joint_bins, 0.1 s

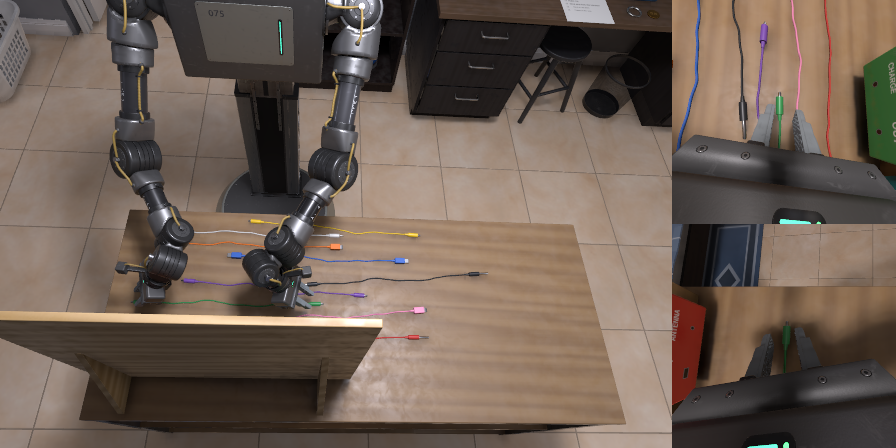R joints 40 9 -52 57 40 -94 71, 627 -292 52, 15 -55 -82, -97 -26 0, 31. L joints 46 -3 -46 45 -17 -97 131, 624 163 53, 11 56 -82, 98 -18 0, 27. Torso joints 860. Base. Camera 1009 163 1261, -46 6 -89, -1 100 7

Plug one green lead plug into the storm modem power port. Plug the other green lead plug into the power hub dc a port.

128 127 129 126 128 130 128 72 127 129 127 129 127 129 127 62 128 128 128 128
